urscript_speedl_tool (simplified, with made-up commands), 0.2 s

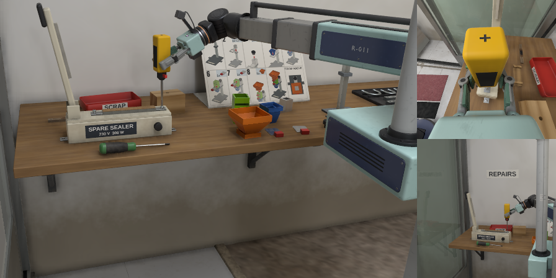R -132 316 1390, -77 47 -42, -48 0 88, 41. Base. Camera 1296, 1 37 93, 100 -3 0

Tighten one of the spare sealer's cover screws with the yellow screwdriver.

speedl(in_tool([-0.003, -0.001, 0.002, 0.00, 0.00, 0.00]), a=5)
rq_move(171)
set_base([0.000, 0.000, 0.00])
